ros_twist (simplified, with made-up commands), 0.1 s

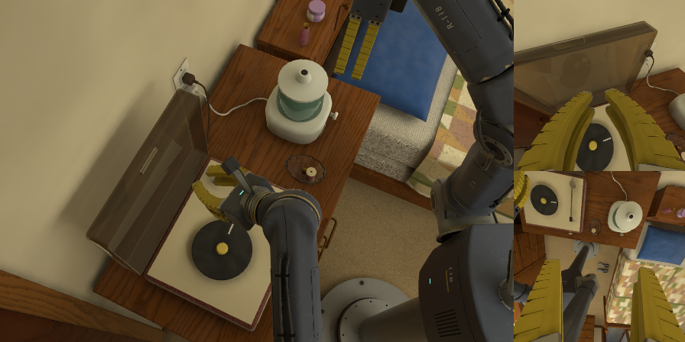R 348 -396 1657, 0 0 -100, -39 -92 0, 110. L 632 -224 1447, 66 -52 -54, -62 -78 -1, 19. Camera 540 117 2284, -1 -40 -92, -100 2 0

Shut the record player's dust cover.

right_twist: {linear: {x: 0.000, y: 0.000, z: 0.000}, angular: {x: 0.00, y: 0.00, z: 0.00}}
right_gripper: {position: 0.110}
left_twist: {linear: {x: 0.177, y: 0.133, z: 0.104}, angular: {x: -0.08, y: -0.08, z: 0.29}}
left_gripper: {position: 0.018}
